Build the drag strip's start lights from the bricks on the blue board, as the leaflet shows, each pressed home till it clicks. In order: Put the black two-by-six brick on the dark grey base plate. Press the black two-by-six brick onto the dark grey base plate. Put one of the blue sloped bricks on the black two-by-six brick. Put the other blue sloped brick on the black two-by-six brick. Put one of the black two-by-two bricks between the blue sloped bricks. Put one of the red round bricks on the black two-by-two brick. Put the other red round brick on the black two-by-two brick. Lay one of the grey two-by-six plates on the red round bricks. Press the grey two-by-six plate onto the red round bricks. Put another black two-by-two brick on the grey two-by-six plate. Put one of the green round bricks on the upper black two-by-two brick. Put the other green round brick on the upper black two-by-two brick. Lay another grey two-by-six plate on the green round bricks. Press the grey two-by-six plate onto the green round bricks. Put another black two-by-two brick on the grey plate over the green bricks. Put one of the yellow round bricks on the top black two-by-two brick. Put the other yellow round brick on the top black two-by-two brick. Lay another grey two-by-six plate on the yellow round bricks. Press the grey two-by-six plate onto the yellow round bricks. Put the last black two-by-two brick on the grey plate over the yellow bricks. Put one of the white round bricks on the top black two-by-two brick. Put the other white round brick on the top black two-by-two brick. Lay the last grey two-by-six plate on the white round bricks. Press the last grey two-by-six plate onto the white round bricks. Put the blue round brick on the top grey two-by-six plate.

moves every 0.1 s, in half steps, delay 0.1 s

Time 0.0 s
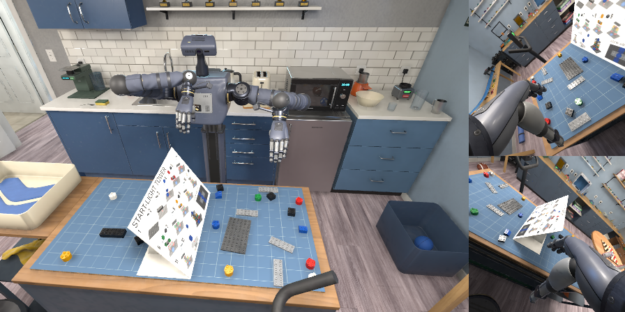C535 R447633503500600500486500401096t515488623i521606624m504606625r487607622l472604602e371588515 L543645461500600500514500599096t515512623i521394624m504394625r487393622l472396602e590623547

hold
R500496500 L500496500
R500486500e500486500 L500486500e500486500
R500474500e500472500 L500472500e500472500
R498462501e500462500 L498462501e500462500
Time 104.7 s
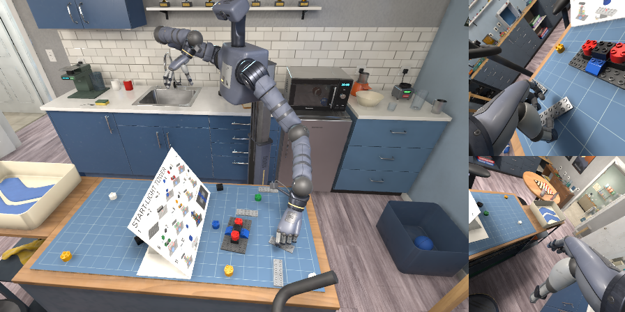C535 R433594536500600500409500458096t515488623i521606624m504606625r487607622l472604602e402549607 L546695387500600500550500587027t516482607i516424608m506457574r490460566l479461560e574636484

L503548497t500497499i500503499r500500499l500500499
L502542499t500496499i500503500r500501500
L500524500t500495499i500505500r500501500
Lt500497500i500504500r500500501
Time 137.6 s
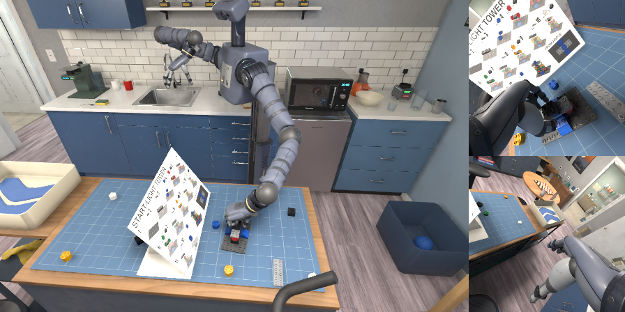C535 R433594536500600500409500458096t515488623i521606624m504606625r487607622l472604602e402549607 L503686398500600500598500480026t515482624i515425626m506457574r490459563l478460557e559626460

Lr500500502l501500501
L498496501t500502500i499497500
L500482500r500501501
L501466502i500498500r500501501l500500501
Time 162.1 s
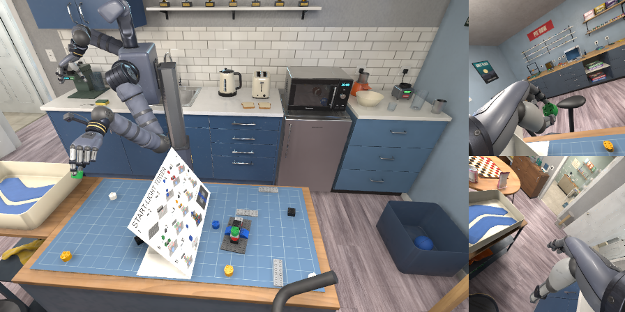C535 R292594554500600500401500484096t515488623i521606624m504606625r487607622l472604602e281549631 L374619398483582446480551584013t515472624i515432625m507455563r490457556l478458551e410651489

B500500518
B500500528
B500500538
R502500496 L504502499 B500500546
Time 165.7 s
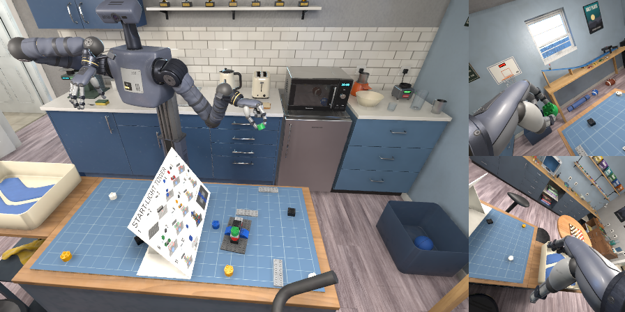C535 R352594484500600500464500407096t515488623i521606624m504606625r487607622l472604602e280549513 L527617474538583459417550525013t515472624i515432625m507455563r490457556l478458551e470650552

L481520428513494513500
L474544410515492516500e533486430
L468558400515492519500e527484425
L467564395516494520500
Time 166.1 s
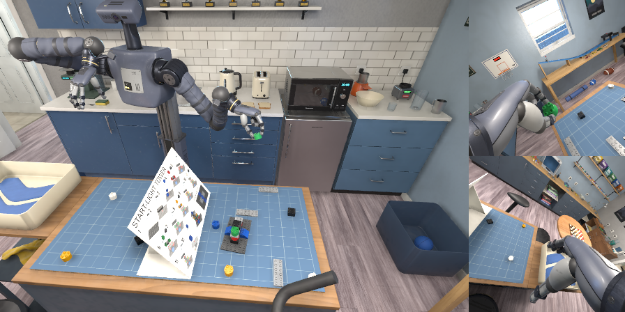C535 R352594483500600500464500407096t515488623i521606624m504606625r487607622l472604602e280549513 L522623458531590469411539525013t515472624i515432625m507455563r490457556l478458551e477647538

L467564395518494519500
L468564397518494519500
L468564397517494517500
L467566395515496519500e490478411
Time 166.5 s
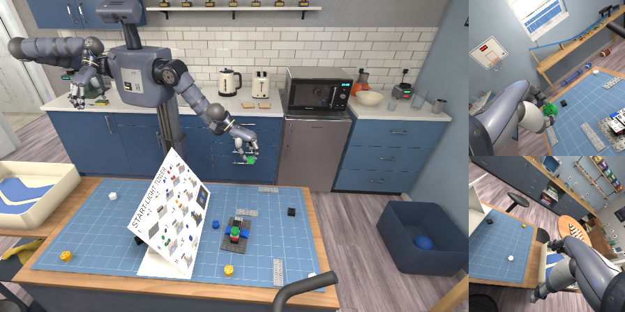C535 R352594484500600500464500407096t515488623i521606624m504606625r487607622l472604602e280549513 L515638436519597483406522524013t515472624i515432625m507455563r490457556l478458551e479644519

L468566397516496520500
L469572404515498519500
L471580413514498517500
L479596432508500514500
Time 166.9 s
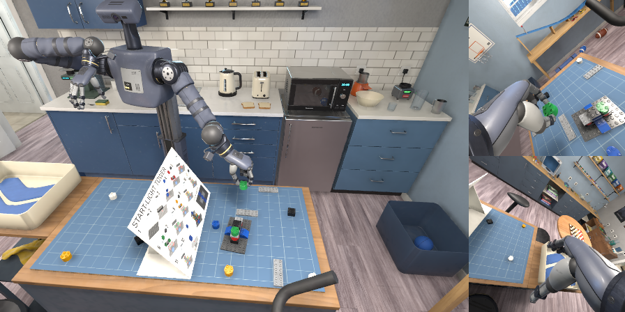C535 R352594483500600500464500407096t515488623i521606624m504606625r487607622l472604602e280549513 L508653415506600496403507523013t515472624i515432625m507455563r490457556l478458551e475639499

L486606454505500509500
L490598478
L494576492500500503500
L497544500
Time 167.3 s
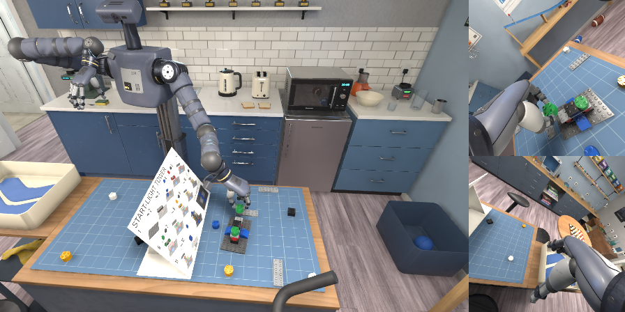C535 R352594483500600500464500407096t515488623i521606624m504606625r487607622l472604602e280549513 L505674407500600500402500522013t515472624i515432625m507455563r490457556l478458551e468639491

hold
hold
hold
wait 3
L496510501500502500500
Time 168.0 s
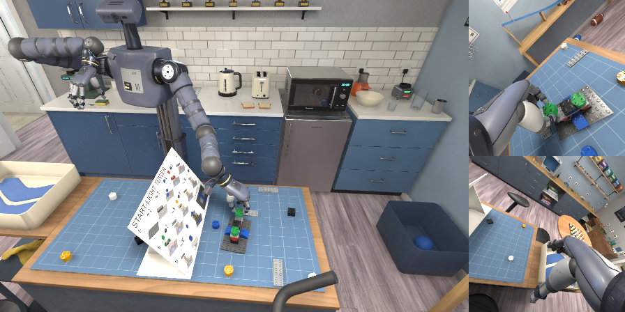C535 R352594483500600500464500407096t515488623i521606624m504606625r487607622l472604602e280549513 L505677407500600500403500522013t515472624i515432625m507455563r490457556l478458551e467640492

L494522502499504498500
L496528501
L499528498
L499520496
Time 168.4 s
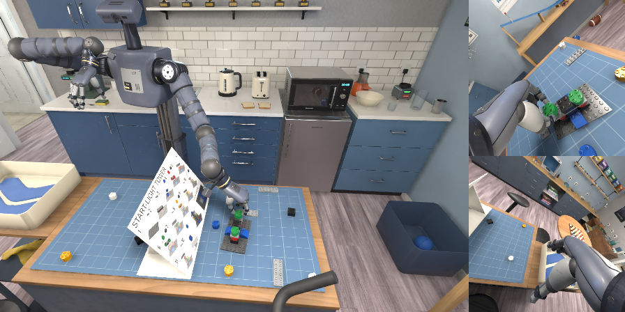C535 R352594484500600500464500407096t515488623i521606624m504606625r487607622l472604602e280549513 L504681407500600500403500524013t515472624i515432625m507455563r490457556l478458551e466641493

L499510496
L500506497
L499506498
hold
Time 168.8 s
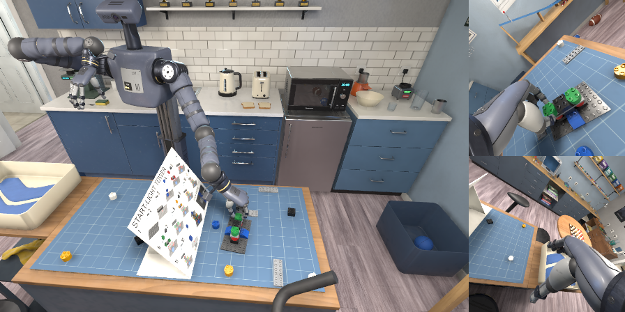C535 R352594483500600500464500407096t515488623i521606624m504606625r487607622l472604602e280549513 L504685406500600500403500524013t515472624i515432625m507455563r490457556l478458551e465641492

hold
Lt503465484i507537483
L500502500
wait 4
L500508500
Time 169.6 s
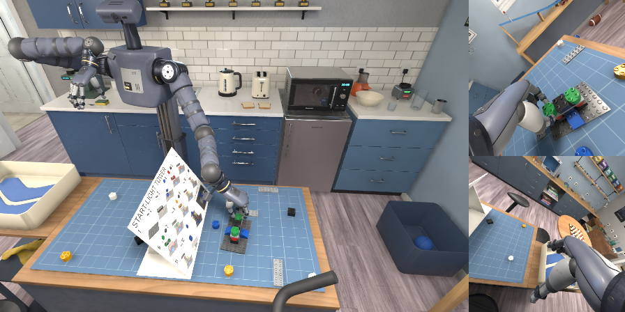C535 R352594484500600500464500407096t515488623i521606624m504606625r487607622l472604602e280549513 L504685406500600499403500524013t515472624i515432625m507455563r490457556l478458551e465641492

L500516500
L500524497
L500530497
hold
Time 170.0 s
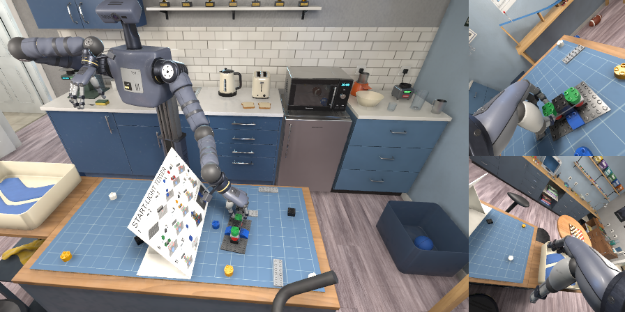C535 R352594484500600500464500407096t515488623i521606624m504606625r487607622l472604602e280549513 L504686406501600499403501524013t514472624i515432625m507455563r490457556l478458551e465641492

hold
L502514499
L498506501t503473490i505528489
L498504501t501490498i502510498
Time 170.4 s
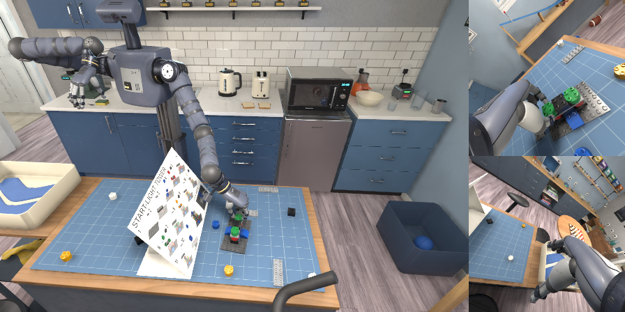C535 R352594484500600500464500407096t515488623i521606624m504606625r487607622l472604602e280549513 L504686406501600499403501524013t514472624i515432625m507455563r490457556l478458551e465641492

Lt500501500i500499500
Lt500502500i500498500
Lt500503500i500497500
Lt500504500i500497500
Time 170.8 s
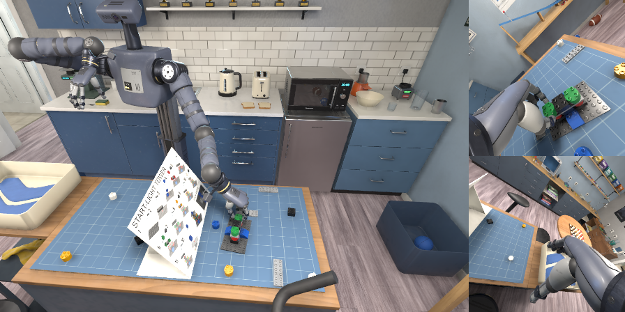C535 R352594484500600500464500407096t515488623i521606624m504606625r487607622l472604602e280549513 L504686406500600499403501524016t514473624i515429625m507455563r490457556l478458551e465642492

Lt500508500i500494500m500501505r500500503l500502503
Lm500501506r500501504l500501503
Li500498500m500500506r500502507l501502506
L500498500i501502500m500500506r500501504l500500504
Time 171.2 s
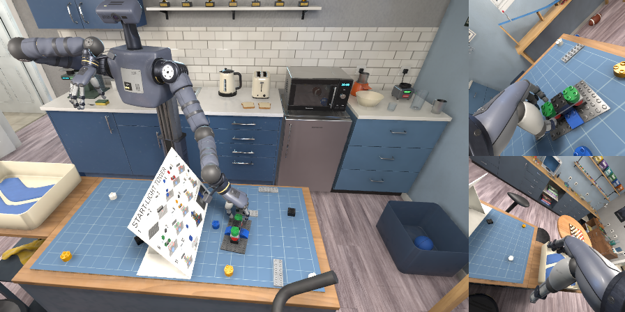C535 R352594483500600500464500407096t515488623i521606624m504606625r487607622l472604602e280549513 L504686406500600500403500524025t514480624i515423625m507456567r490458558l478459553e465642492

Lm500500505r500499504l500500503
Li500501500m500501504r500500502l500500502
Lr500500502
hold
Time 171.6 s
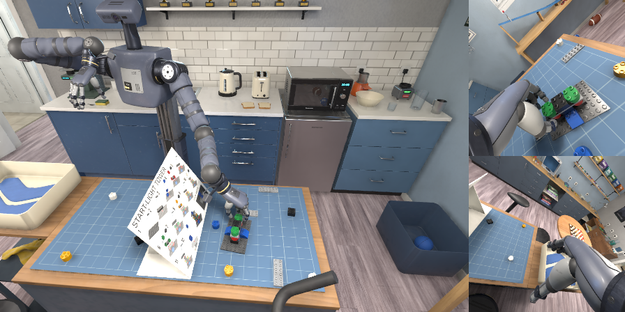C535 R352594484500600500464500407096t515488623i521606624m504606625r487607622l472604602e280549513 L504686406500600500403500524026t514482624i515425625m507456573r490458564l478460557e465642492

Lr500501501l501500501
Lr500501501
Lt501503501i500495501
Lt501512502i500485502
Lt500522501i500476500l500501500
Lt500525499i500477498
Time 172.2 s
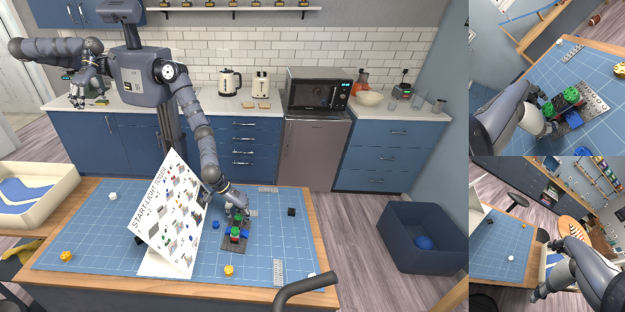C535 R352594483500600500464500407096t515488623i521606624m504606625r487607622l472604602e280549513 L504686406500600500403500524039t515489625i515414627m507457574r490460566l479460559e465642492

Lt500519497i500485497l500501501
hold
hold
Lt500501500
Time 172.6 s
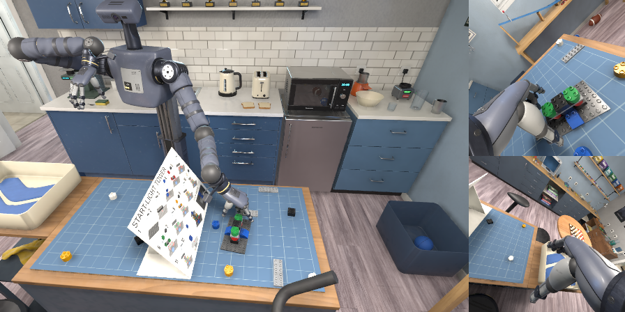C535 R352594484500600500464500407096t515488623i521606624m504606625r487607622l472604602e280549513 L504686406500600500403500524071t515512623i515395624m507457574r490460566l479461560e465642492

hold
L500496500t500491501i500504501
L500482500t500488502i500512502
L501468502500502500500t500486501i500512501e514492502
L508466514502508499500i500513495
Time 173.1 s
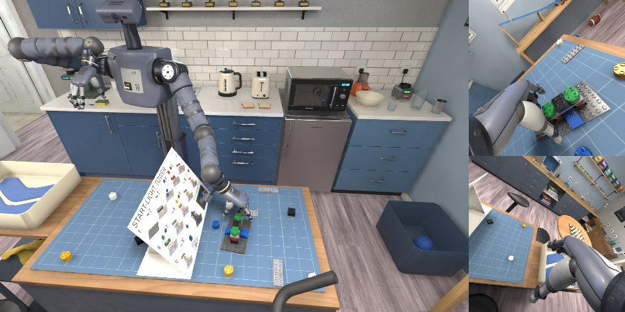C535 R352594483500600500464500407096t515488623i521606624m504606625r487607622l472604602e280549513 L504685406500600500403500524063t515507624i515400625m507457574r490460566l479461560e465641492

L518474529502518499500i500510490
L534494552501536502500i501512483
L549510574500552503500t500500497i501510487
L559522589498560501500t501495494i501503493
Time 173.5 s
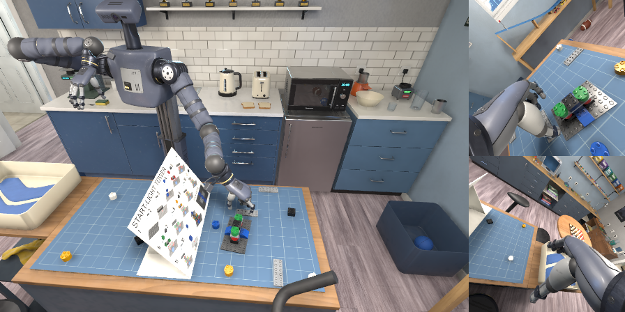C535 R352594483500600500464500407096t515488623i521606624m504606625r487607622l472604602e280549513 L508680412501600500408500538044t515496625i515418615m507457574r490460566l479461560e472642501

L562528596500564500500t501489486i501502498
L564528598500566500500t500489484
L564528595500568500500t500492490i500500499
L561528592500566500500t500496501i501507498m500500499r500500499l500500499
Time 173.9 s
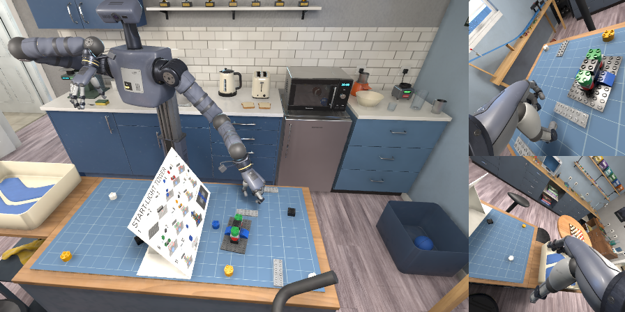C535 R352594484500600500464500407096t515488623i521606624m504606625r487607622l472604602e280549513 L521685432500600500435500576031t516486612i516423608m507457574r490460566l479461560e485641528

L560528590501564502500t500502501i500501500m500500501r500500501
L557528590501560502500t500498498i500503500m500499500r499500500
L556526586498558501500t499503497i499497501m500500501r500500501
L547522570498552501500t500499496l500500501
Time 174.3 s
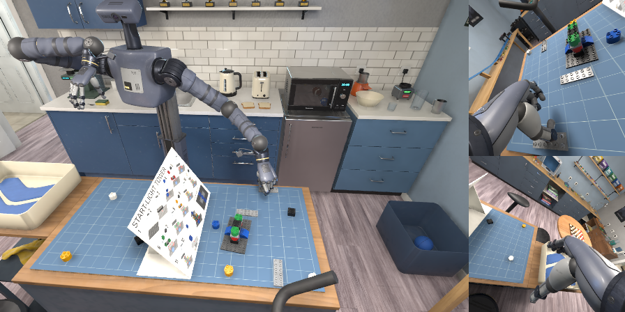C535 R352594484500600500464500407096t515488623i521606624m504606625r487607622l472604602e280549513 L534691451500600501477499597027t516484610i517426607m507457574r490460566l478461559e495630544

L534516555500540500500t500498500i500503499m500500499r500500499l501500500
L518510532500526500500t500491500i501509497m500500497r500500497l501499498
Lt500500499i500499500m500500499r500500499l501500499
L500500500t500501498m500500501r500500501l500500501
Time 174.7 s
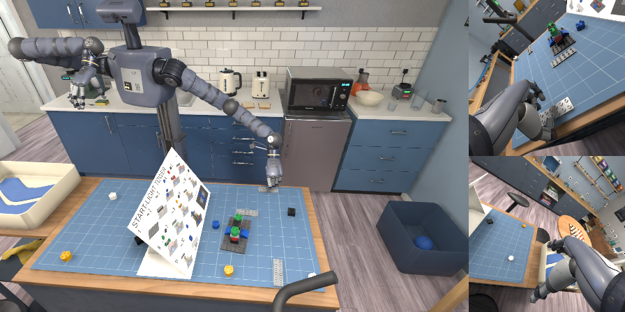C535 R352594484500600500464500407096t515488623i521606624m504606625r487607622l472604602e280549513 L543695463500600500507500600023t515481608i517429606m507456573r490460565l479461559e496628544

Lt501503499
hold
hold
hold
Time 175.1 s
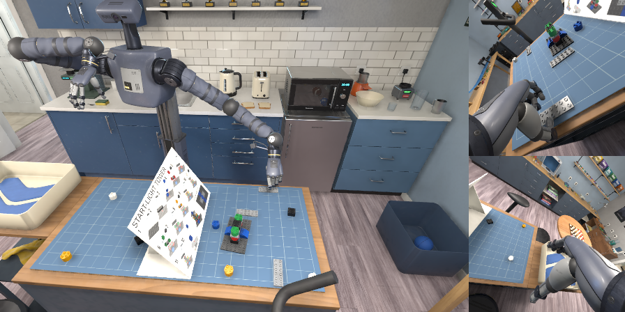C535 R352594484500600500464500407096t515488623i521606624m504606625r487607622l472604602e280549513 L543695463500600500508500600026t516481607i516425607m507456574r490460566l479461560e496628543

hold
L499522498
L499542498t500499499
L499546498t500497499i500502500l500500499
L500540500t500497500i500503501l501500500
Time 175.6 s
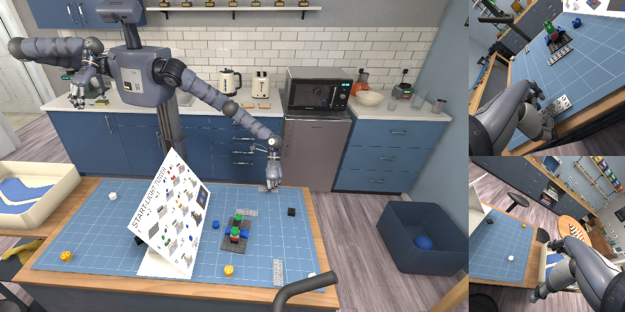C535 R352594484500600500464500407096t515488623i521606624m504606625r487607622l472604602e280549513 L543699463500600500508500600026t517481607i516425607m507456574r490460566l479461560e495630541

L500524500t500496500i500505500
Li500505500
Li500505500
Li500505500
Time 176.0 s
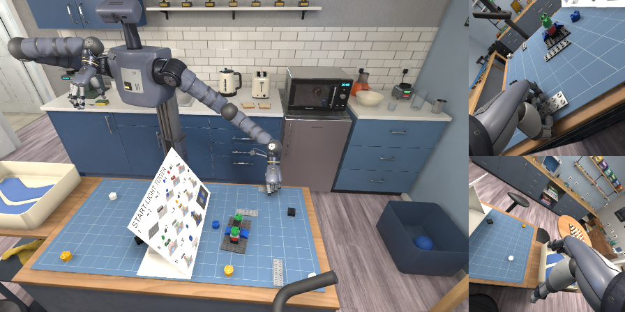C535 R352594483500600500464500407096t515488623i521606624m504606625r487607622l472604602e280549513 L543705463500600500508500600020t517477606i517429607m507456574r490460566l479461560e494632538

Lt501497500i501505500
Li500500501
Lt500498499i500502499
Lt500493498i501508497m500500497r500500497l500500498
Lt500488496i502513494l500500497
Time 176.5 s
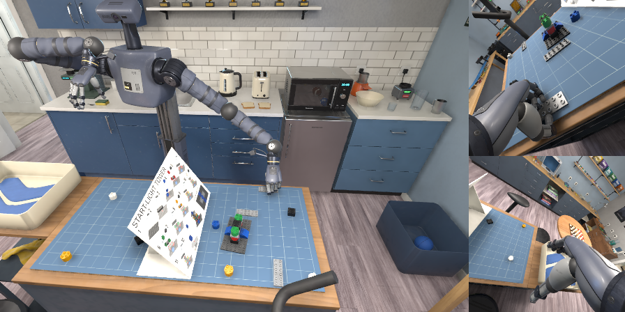C535 R352594484500600500464500407096t515488623i521606624m504606625r487607622l472604602e280549513 L543705463500600500508500600016t517475606i517432607m507456574r490460566l479461560e494632538

Lt501488496m500500497r500500497
Lt501486495i503515494m500500497r500500497l501500497
Lm500500497r500500497
Lm500500497r500500497l501499498
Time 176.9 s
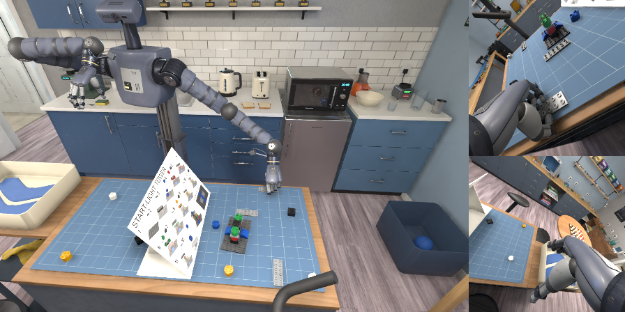C535 R352594484500600500464500407096t515488623i521606624m504606625r487607622l472604602e280549513 L543705463500600500508500600015t517475606i518433608m507456570r490460562l479461556e494632538

Lm500500497r500500497l500500498
L500500500
L500490500m500500497r500499497l500500498
L499474498500498500500
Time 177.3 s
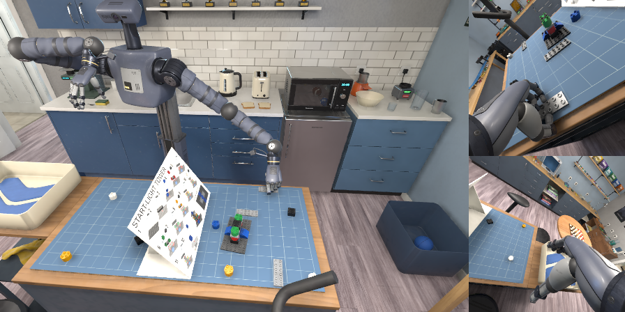C535 R352594484500600500464500407096t515488623i521606624m504606625r487607622l472604602e280549513 L543704463500600500508500600015t517475607i518433608m507456566r490460559l479461553e494631538

L493454488499492498500e512482531
L484442474499484498500m500499498r499499499l500499499e512480534
L464444446500466500500e491508515
L449454421500450500500e472536491
